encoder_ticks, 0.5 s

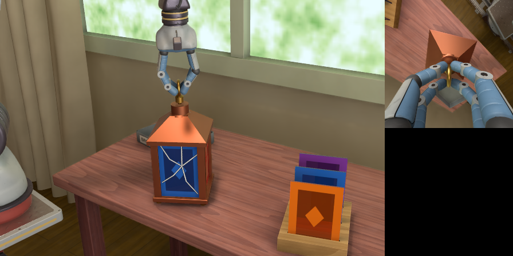R joints 29 8 107 0 65 -170, 704 -221 290, 0 1 -100, -77 64 0, 3, tips 18 -9 147, 18 11 147, -18 9 147, -18 -11 147. Torso joints 332. Base. Camera -28 -1025 658, 63 66 -40, 71 -70 -4
2381,2139,3270,2052,2784,115,3,18,-9,147,18,11,147,-18,9,147,-18,-11,147,332,0,0,2048

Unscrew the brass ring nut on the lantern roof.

2378,2132,3249,2049,2814,197,0,18,-8,146,18,10,147,-18,9,147,-18,-10,147,333,0,0,2048
